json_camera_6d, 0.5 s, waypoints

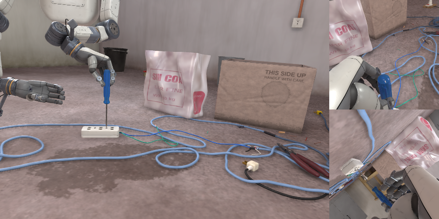R -394 -35 808, 83 17 -53, 52 9 85, 50, tips 15 14 124, 21 79 125, 4 79 125, -12 80 122, -27 82 109. L -199 -93 795, 35 93 -10, -76 22 -61, 13, tips 15 -32 124, 21 -59 126, 3 -60 125, -13 -52 122, -28 -55 109. Camera 329, 7 -96 -26
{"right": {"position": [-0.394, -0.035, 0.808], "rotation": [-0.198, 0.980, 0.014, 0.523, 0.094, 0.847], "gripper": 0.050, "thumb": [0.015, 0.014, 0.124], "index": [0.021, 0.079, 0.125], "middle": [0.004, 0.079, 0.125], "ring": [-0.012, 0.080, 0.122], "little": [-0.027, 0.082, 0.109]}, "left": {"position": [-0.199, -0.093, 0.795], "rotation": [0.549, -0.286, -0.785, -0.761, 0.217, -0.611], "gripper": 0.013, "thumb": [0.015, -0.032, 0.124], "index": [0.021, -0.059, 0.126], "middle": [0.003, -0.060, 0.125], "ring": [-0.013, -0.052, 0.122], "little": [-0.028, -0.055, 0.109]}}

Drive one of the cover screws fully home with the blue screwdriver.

{"right": {"position": [-0.393, -0.035, 0.807], "rotation": [-0.198, 0.980, 0.014, 0.523, 0.094, 0.847], "gripper": 0.050, "thumb": [0.015, 0.014, 0.125], "index": [0.021, 0.079, 0.125], "middle": [0.004, 0.080, 0.125], "ring": [-0.012, 0.080, 0.122], "little": [-0.027, 0.082, 0.109]}, "left": {"position": [-0.199, -0.091, 0.796], "rotation": [0.554, -0.285, -0.783, -0.757, 0.219, -0.615], "gripper": 0.001, "thumb": [0.019, -0.063, 0.110], "index": [0.020, -0.040, 0.119], "middle": [0.004, -0.048, 0.119], "ring": [-0.013, -0.051, 0.122], "little": [-0.028, -0.056, 0.109]}}
